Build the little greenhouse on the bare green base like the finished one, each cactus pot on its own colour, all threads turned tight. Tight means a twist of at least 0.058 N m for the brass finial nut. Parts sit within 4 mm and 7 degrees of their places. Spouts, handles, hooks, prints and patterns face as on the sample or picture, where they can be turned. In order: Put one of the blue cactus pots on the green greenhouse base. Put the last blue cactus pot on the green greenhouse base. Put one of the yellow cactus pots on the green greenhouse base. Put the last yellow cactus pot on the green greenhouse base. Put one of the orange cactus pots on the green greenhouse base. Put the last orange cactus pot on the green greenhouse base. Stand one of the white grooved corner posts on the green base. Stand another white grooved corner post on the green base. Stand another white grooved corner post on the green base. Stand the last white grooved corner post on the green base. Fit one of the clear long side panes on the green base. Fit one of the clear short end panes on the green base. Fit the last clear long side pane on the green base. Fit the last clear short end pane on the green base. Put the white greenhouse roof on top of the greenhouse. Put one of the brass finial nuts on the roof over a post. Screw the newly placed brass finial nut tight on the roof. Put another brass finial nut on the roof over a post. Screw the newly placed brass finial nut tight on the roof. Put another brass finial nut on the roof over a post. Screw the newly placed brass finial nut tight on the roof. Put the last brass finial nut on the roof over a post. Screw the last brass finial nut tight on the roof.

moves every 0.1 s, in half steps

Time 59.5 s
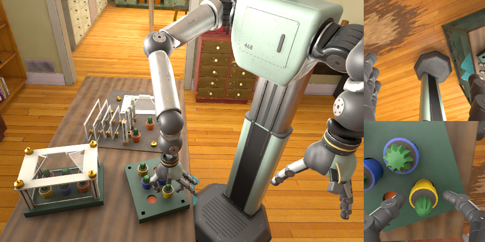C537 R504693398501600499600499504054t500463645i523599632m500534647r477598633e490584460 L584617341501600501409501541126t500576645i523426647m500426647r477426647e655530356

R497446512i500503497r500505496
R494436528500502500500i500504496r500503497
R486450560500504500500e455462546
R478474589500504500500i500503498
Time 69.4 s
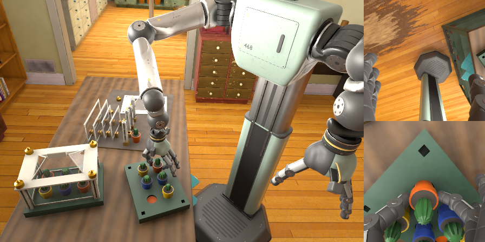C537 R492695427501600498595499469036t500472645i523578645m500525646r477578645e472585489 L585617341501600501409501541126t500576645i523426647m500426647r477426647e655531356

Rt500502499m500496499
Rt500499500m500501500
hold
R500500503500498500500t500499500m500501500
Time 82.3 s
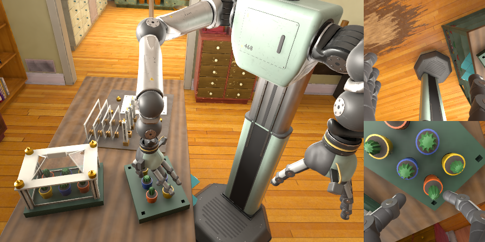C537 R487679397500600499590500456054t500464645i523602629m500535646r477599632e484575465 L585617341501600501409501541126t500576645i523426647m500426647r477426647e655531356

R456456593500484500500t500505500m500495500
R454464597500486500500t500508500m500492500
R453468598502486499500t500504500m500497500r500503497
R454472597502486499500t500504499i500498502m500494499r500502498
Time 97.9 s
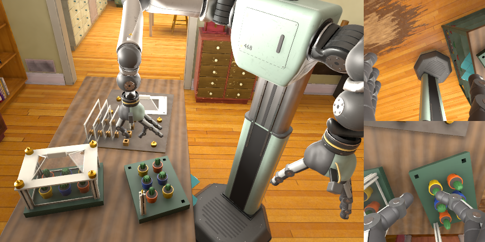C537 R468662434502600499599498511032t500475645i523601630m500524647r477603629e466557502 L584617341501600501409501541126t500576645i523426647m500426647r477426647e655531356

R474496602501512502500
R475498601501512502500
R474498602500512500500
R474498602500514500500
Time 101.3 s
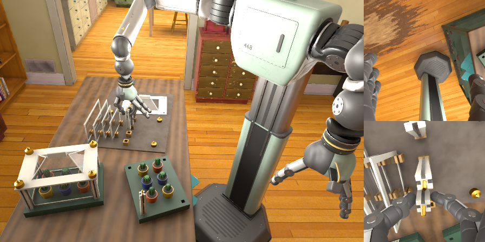C537 R452678490499600498599501486017t500480644i523598633m500515646r477602630e470567552 L584617341501600501409501541126t500576645i523426647m500426647r477426647e655531356

Rt500532483i500498502m500456470r500494505
Rt500527487i500495504m500464477
Rt500520490i500493505m500472484r500494505
Rt500514494i500493505m500480490r500493505
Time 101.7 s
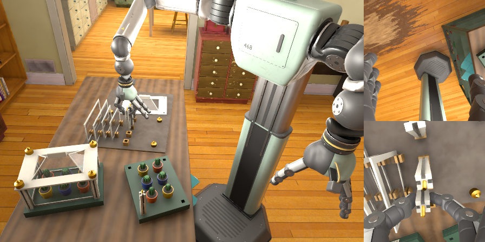C537 R452678490499600498599501486011t500483643i523593637m500512644r477596635e470567552 L584617341501600501409501541126t500576645i523426647m500426647r477426647e655531356

hold
Ri500496503r500493504
Rt500513495r500493504
Ri500499500r500493504
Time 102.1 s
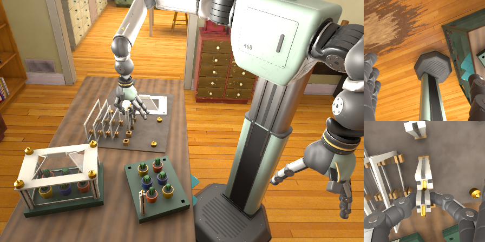C537 R452678490499600498599501486012t500483644i523588641m500512645r477587641e470567552 L584617341501600501409501541126t500576645i523426647m500426647r477426647e655531356

Rr500493504
R502498499
R501498494
hold
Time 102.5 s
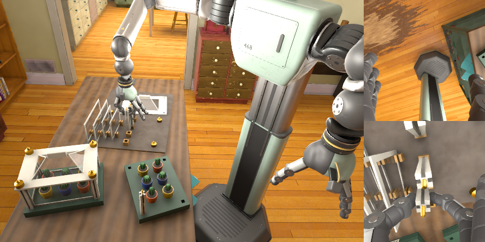C537 R452678490499600498599501486012t500483644i523583643m500512645r477581644e470567551 L584617342501600501409501541126t500576645i523426647m500426647r477426647e655531356

hold
hold
hold
R504482502
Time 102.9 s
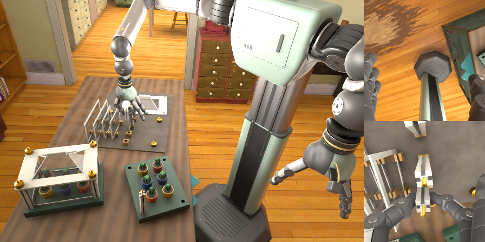C537 R452678489499600498599501486012t500483644i523583644m500512645r477581644e470567551 L584617341501600501409501541126t500576645i523426647m500426647r477426647e655531356

R503462500
R505438496500498500500
R513422487500496500500
R529426462500492500500t500516493i500506496m500477488r500499500
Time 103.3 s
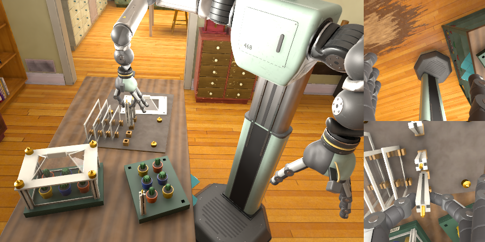C537 R453666488499600498599501488012t500483644i523583644m500512645r477580644e471563554 L584617342501600501409501541126t500576645i523426647m500426647r477426647e655531356

R543442438502490499500t500520491m500472485e482472448
R552458424502488499500t500523488m500467480r500499500e477472429
R557466417502488499500t500526486i500505497m500463476r500498500
R558474416500488500500t500521490i500504498m500470483r500496501
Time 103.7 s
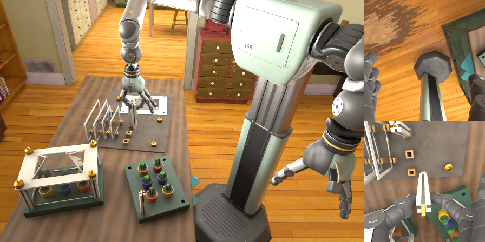C537 R464656472500600499600500496011t500484643i523585643m500512645r477578645e467558541 L584617341501600501409501541126t500576645i523426647m500426647r477426647e654531356

R558480419499488498500t500514494i500502498m500477489r500496502
R561484419499488498500t500513495i500501499m500479490r500499501e489486409
R560486417499488498500i500499500e495486403
R558488416499488498500i500497502r500501499e499490404
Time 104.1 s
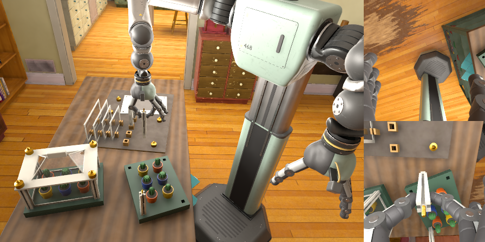C537 R476652454500600498600500506012t500483644i523586641m500513645r477576646e465555522 L584617341501600501409501541126t500576645i523426647m500426647r477426647e655531356

R558492416499488498500e506484398
R558496416499490498500e516474394
R557496414499490498500e521482397
R557498417499488498500t500514494i500501499r500501500e525496402
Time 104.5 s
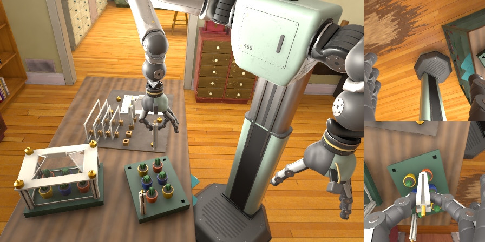C537 R491651432502600499599498515012t500483644i523583643m500513645r477576645e467551500 L584617341501600501409501541126t500576645i523426647m500426647r477426647e655531356

R558500419499488498500
R558502419499488498500
R558508419500488500500i500498501
R557510417500488500500
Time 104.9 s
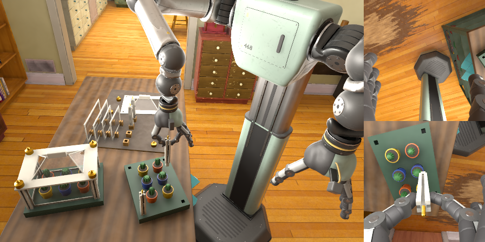C537 R504653413503600499597498524012t500483644i523584643m500513645r477577645e475552480 L584617341501600501409501541126t500576645i523426647m500426647r477426647e655531356

R555514418499488498500
R555520421499488498500e555516418
R551526426499488498500
R545534437499490498500t500516493i500499500m500476488
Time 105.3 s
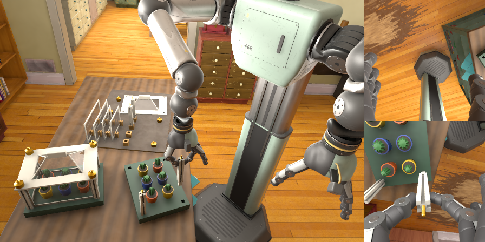C537 R515658396504600500594496533012t500483644i523582644m500513645r477577645e487556462 L585617341501600501409501541126t500576645i523426647m500426647r477426647e655531356

R534542453497492500500t500519491m500471484
R519544475498494501500t500523489i500499500m500467480
R507542492t500526486i500497501m500463476
R500532500t500521489i500495502m500470482r500498501
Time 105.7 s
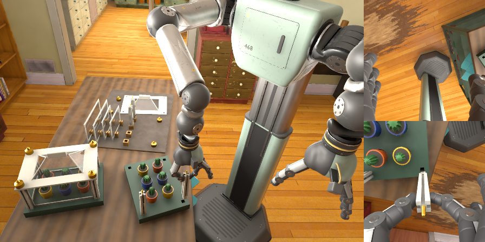C537 R519668390504600500593496536011t500484643i523579644m500512645r477577645e494563454 L584617341501600501409501541126t500576645i523426647m500426647r477426647e655531356

R500522503t500515493i500495502m500477488r500497501
Rt500513495m500479490r500499501
Ri500499500
Ri500501500r500501499
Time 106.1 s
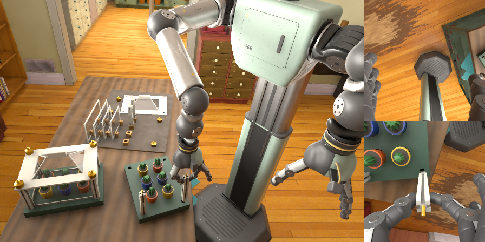C537 R519670390504600500593496536012t500483644i523576646m500512645r477576646e494565453 L584617341501600501409501541126t500576645i523426647m500426647r477426647e655531356

hold
hold
hold
R499498506
hold
